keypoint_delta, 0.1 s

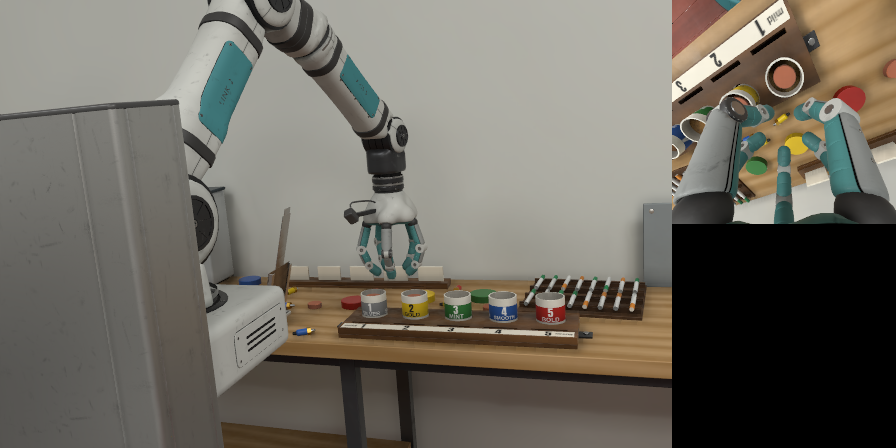R 83 329 1257, 0 100 -1, 25 1 97, 49, tips 0 -32 147, 31 -10 146, 19 26 146, -19 26 147, -31 -10 146. Base. Camera 427, -2 18 98, 100 9 0

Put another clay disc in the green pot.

R483497536488499498511500500t500500500i501500500m500500500r500501500l500500500 B500500500
